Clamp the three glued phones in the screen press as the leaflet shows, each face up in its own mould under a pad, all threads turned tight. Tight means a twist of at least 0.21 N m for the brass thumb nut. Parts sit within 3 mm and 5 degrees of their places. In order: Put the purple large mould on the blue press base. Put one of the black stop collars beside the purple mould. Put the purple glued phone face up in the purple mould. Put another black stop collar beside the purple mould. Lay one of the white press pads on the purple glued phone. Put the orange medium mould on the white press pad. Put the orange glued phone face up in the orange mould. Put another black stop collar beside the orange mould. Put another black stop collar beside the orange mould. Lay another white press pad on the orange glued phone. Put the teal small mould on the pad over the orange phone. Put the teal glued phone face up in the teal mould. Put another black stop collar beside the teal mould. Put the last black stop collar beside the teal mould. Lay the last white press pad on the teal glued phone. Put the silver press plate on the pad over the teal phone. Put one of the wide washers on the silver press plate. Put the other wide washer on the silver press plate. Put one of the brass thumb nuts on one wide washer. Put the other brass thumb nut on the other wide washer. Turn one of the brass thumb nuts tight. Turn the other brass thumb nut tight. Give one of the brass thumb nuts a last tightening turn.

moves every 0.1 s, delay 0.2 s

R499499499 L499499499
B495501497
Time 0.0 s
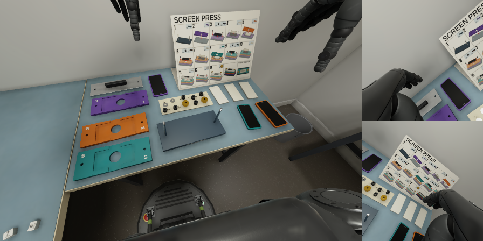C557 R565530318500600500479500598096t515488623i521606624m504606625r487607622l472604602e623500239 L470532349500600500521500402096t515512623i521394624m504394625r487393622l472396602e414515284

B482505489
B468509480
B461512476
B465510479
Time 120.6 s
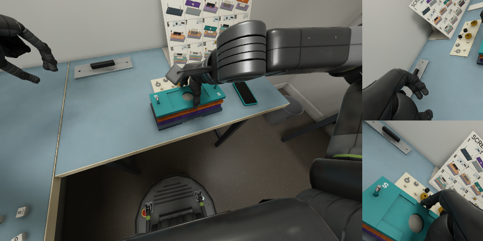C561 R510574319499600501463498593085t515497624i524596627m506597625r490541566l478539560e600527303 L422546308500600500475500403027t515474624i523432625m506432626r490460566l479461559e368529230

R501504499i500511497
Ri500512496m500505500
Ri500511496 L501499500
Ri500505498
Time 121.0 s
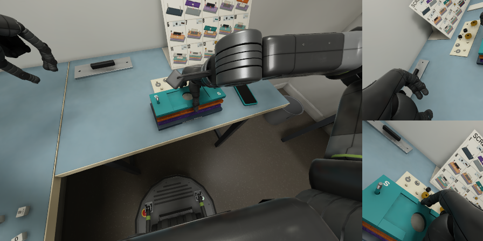C561 R510576319498600502463498593096t515489623i523599626m506605625r490540566l478539560e600528304 L422546308500600500475500403027t515474624i523432625m506432626r490460566l479461559e368529230

R501496499i501500500 L503499500
R501490499i500499501 L509502503501499500500
R501480499500498501500 L519506509501497501500
R501467500500492500500 L532512518500495501500
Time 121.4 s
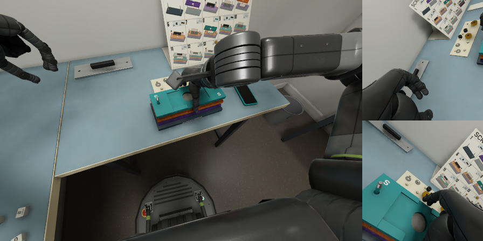C561 R510576319499600501463499593096t515488623i523607624m506606625r490540566l478539560e600529303 L422546308500600500475500403027t515474624i523432625m506432626r490460566l479461559e369529230

R502456500500486500500t500504501i500494501m500496500 L542516525500493500500
R504450501500481500500t500509501i500491501m500490500 L549519529500492500500
R508454502500480500500t500511501i500492501m500488500e516491485 L550519529500491500500e525489549
R516466504500479500500t500506500i500494500m500495500e521499483 L551520529500491500500e531488550
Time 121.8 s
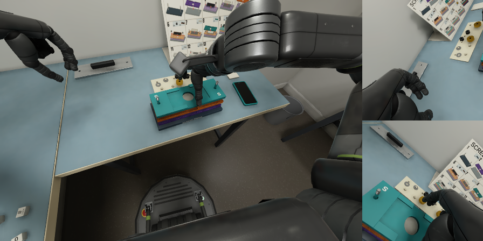C561 R510566319499600501455499589096t515489623i523604624m506606625r490540566l478539560e602525301 L432551314500600500481500402027t515474624i523432625m506432626r490460566l479461559e372527240

R526481508500479500500t500505500i500495500m500495500 L550519529501492500500
R537497512500479500500t500505501r500500499 L550519529501492500500
R545510515500479500500t500502500i500499500m500499500r500499500 L549520530501492500500
R549518516501479500500i500499500m500499500 L549520530500491500500
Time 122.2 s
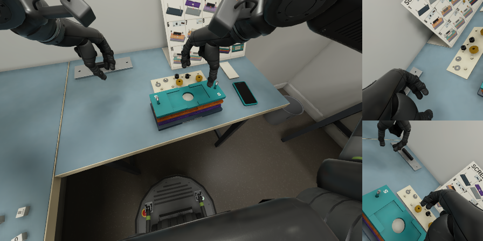C561 R515553321498600500433499574081t515499624i523594625m506595625r490540566l478539560e609525295 L451558326500600499492499400027t515474624i523432625m506432626r490460566l479461559e383523259

R550520517501479499500 L549519530501491500500
R550520517501479499500 L549519529501492500500
R549520517500479499500r500501500 L548520528501492500500
R549521517500479499500 L547520528501492500500
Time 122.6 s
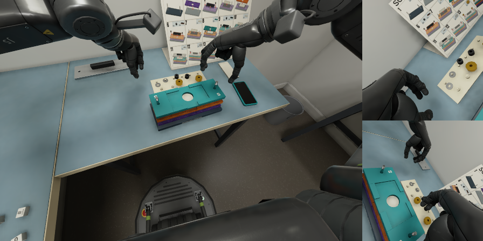C561 R532558327498600500416498554077t515501624i523592625m506593625r490540566l478539560e621535284 L469566337500600499503499400027t515474624i523432625m506432626r490460566l479461559e399523275

R549520516501478499500 L547519529501492500500
R549520516501478499500 L548519529501492500500
R549520516501478499500e502504497 L548519529501492500500
R546522516500479499500e499503502 L547519528501492500500e564520515
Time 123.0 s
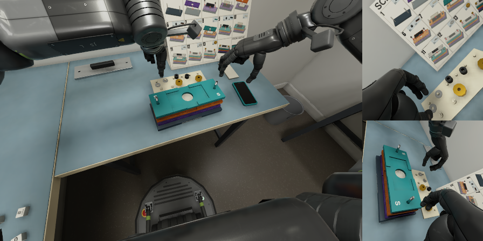C561 R550566334498600500404499530077t515501624i523592625m506593625r490540566l478539560e626541277 L486574348499600500513500401027t515474624i523432625m506432626r490460566l479461559e418525287

R541525514500479499500e497503506 L543517526501492499500e562523511
R532531511500479499500 L535513520500494499500e553520506
R522534507500480499500 L522508513500496500500
R511530503501484499500 L510503506501498500500
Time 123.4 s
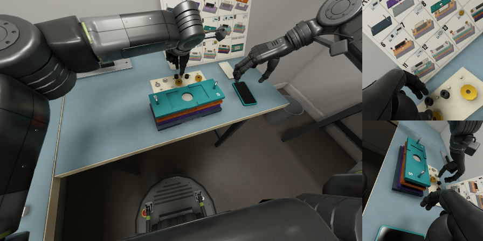C561 R568575340498600500400498503077t515501624i523592625m506593625r490540566l478539560e626542276 L504581359500600500523500403027t515474624i523432625m506432626r490460566l479461559e442532293

R504522500501490500500
R500510499501495500500
hold
hold
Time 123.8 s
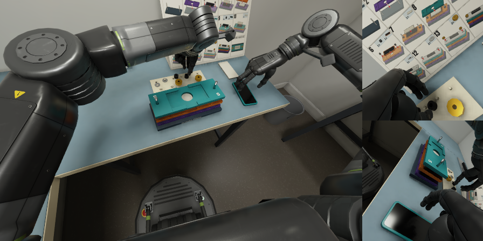C561 R574586342499600500402499482077t515501624i523592625m506593625r490540566l478539560e624545279 L510584363499600500527500404027t515474624i523432625m506432626r490460566l479461559e451534294

hold
hold
L498499499
R498498499 L497499499
hold
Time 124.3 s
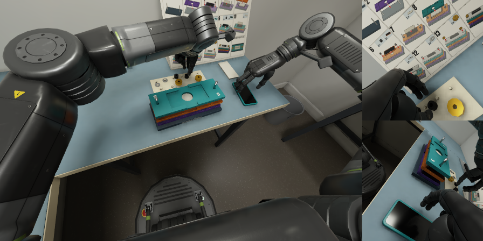C561 R574587343499600500402499480077t515501624i523592625m506593625r490540566l478539560e624545280 L510584363500600500527500404027t515474624i523432625m506432626r490460566l479461559e451534294

hold
hold
R498504499
R497509500
R497509499
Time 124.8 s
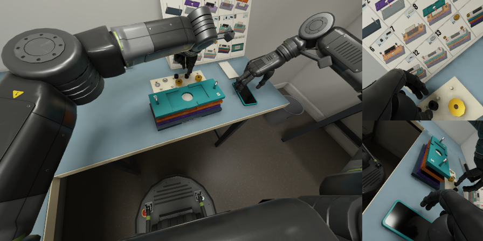C561 R574587343499600500402499480077t515501624i523592625m506593625r490540566l478539560e624545280 L510584363500600500527500404027t515474624i523432625m506432626r490460566l479461559e450534294

hold
hold
hold
R499504499 L499500499500498500500
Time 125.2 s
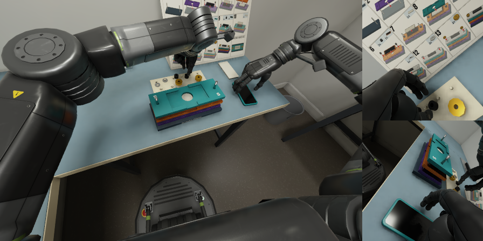C561 R573590343499600500402499480077t515501624i523592625m506593625r490540566l478539560e624546280 L510584363500600500527500404027t515474624i523432625m506432626r490460566l479461559e450534294

R499510499t500504500i500496500m500497500 L499503499500495500500
R499511499t500506500i500494500m500495500 L500508499500493500500
R499506499t500506500i500494500m500495500 L500512499500494500500
R499502499t500506500i500494500m500495500 L500514499500496500500
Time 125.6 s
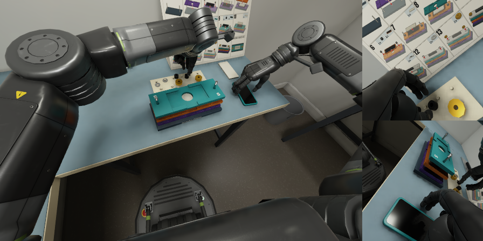C561 R573593343499600500402499480073t515503624i523590625m506591625r490540566l478539560e624546280 L510585363500600500531500405027t515474624i523432625m506432626r490460566l479461559e451535294

Ri500495500m500495500 L499514499t500497500i500503500m500503500e504515501
Rt500506500i500495500m500495500 L499510499t500495500i500505500m500506500e502512501
Rt500506500i501500500m500495500 L499507499i500505500
Rt500501500m500495500 L499502499t500495500i500505500m500506500
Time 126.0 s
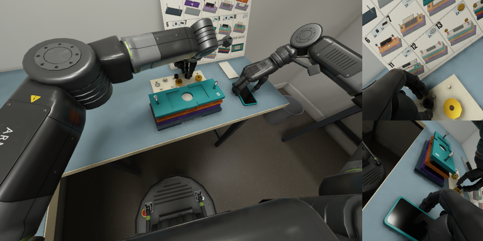C561 R573593343499600500402499480064t515506624i523583625m506587625r490540566l478539560e624547280 L510590363500600500535500406024t515473624i523434625m506434626r490460566l479461559e453538294

Ri500501500m500495500 Lt500496500i500505500m500506500
Rm500499500 Lt500495500i500505500m500506500
Rt500509500i499496500m500497500r500500499l500500499 Lt500499500i500501500m500501500
R500501499t500518499i499492500m500494499r500500497l501500497 Lt501494498i500502499m500502498r500500499
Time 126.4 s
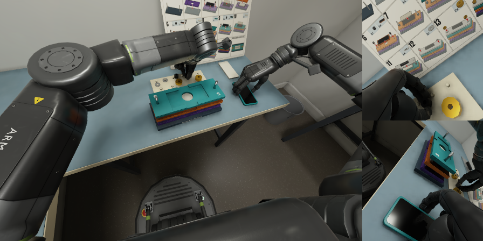C561 R573593343499600500402499480063t515506624i524584625m506583625r490540566l478539560e624547280 L510591363500600500535500406014t515469625i524439626m506440626r490460566l479461559e453539294

Rt501524498i499489499m500491498 Lt501491497i499503498m500503497r500500497l500500498
Rr500500497l501501497 Lm500504498l501500497
Rt501523498i500489499m500489499r500500497l501501497 Li499504499m500504499r500500497
Rr500500497 Lr500500497l501499497
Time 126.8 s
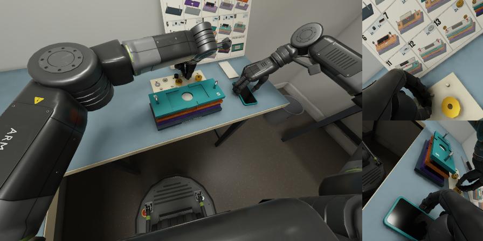C561 R573593343499600500402499480059t515508624i523582625m506583625r490540563l479539557e624547280 L510591363499600500535500406012t515468624i524440625m506441625r490460564l479461558e453539294

Rr500500497l500500498
Rm499490498r500500497l500500498 Lr500500497l500500498
Lr500499497l500500498
Rr500501497l500501498
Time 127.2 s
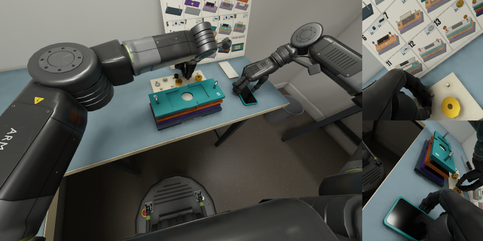C561 R573593343499600500402499480059t515508624i524582625m507582625r490540560l479540554e624547280 L510591363500600500535500406012t515468624i524440625m507441625r490460561l479460555e453540294

L499497499
L499493499r500499499l500499499
L500486499
Rr499501499l500501499 L500478499500502500500
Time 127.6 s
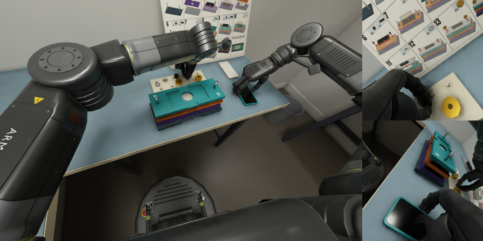C561 R573593343499600500402499480059t515508624i524582625m506582625r490541557l479541552e624547280 L510591363499600500535500406012t515468624i524440626m507441626r490459558l479460553e453539294

L502472495500507500500
L505470489500513500500
L511472481500518499500
L516475474500520499500
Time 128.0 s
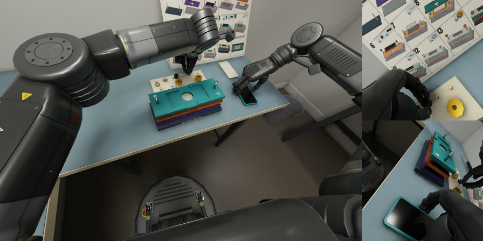C561 R573593343499600500402499480059t515508624i524582625m506582625r490542556l478542551e624547280 L510583362499600500530500405012t515468624i524440626m507441626r490459558l478459552e452536294

L519477469500521500500
L520479467500521500500
L520479468500521500500
L520479468500521499500
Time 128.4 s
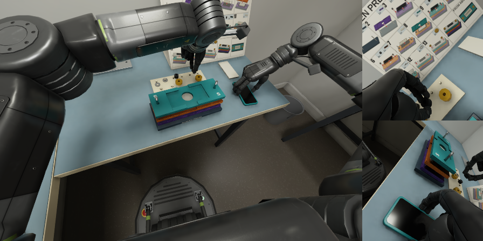C561 R573593343499600500402499480059t515508624i524582625m506582625r490542556l478542551e624547280 L517575353499600500505500400012t515468624i524440626m507441626r490459558l478459552e446531293

L520479467500521500500e495484496
L520479467500520500500e498480495
L519479468500520500500e499474493
L519480468499520500500e500480494
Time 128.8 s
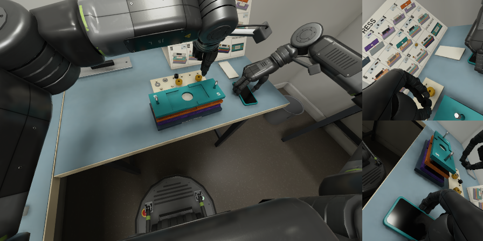C561 R573593343499600500402499480059t515508624i524582625m506582625r490542556l478542551e624547280 L524567341500600501478501402012t515468624i524440626m507441626r490459558l478459552e443526293

L516482473499517500500e502484495
L513486479499513499500e503490497
L508491487500508499500e502491497
hold
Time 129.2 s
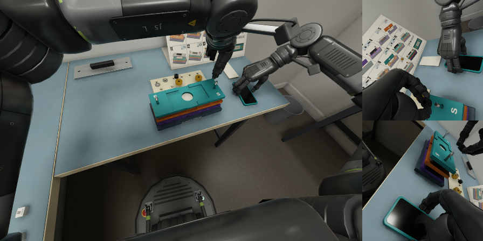C561 R573593343499600500402499480059t515508624i524582625m506582625r490542556l478542551e624547280 L531560331499600500456500410012t515468624i524440626m507441626r490459558l478459552e443518290

hold
hold
hold
hold
L499505500
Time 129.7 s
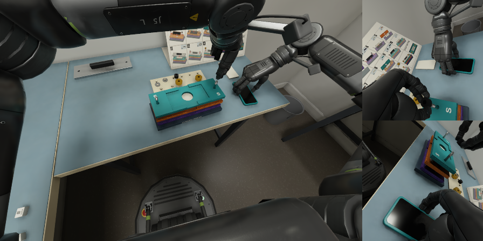C561 R573593343499600500402499480059t515508624i524582625m506582625r490542556l478542551e624547280 L533559329500600500451500413012t515468624i524440626m507441626r490459558l478459552e443516289

L499511500
L499514500
L499511500
L499508499
L499506499
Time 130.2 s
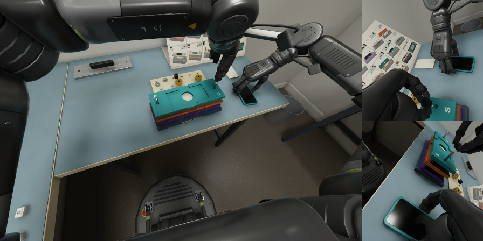C561 R573593343499600500402499480059t515508624i524582625m506582625r490542556l478542551e624547280 L533562329500600500451500413012t515468624i524440626m507441626r490459558l478459552e443517290

L499504499
L499503499
L499503499
Rt502523497i498489499r500501500 L499503499
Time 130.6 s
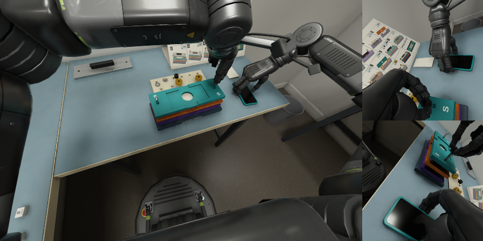C561 R573593343499600500402499480059t515508624i524582625m506582625r490542556l478542551e624547280 L533565329500600500451501413012t515468624i524440626m507441625r490459558l478459552e443519290

hold
hold
L499496499
L499490499
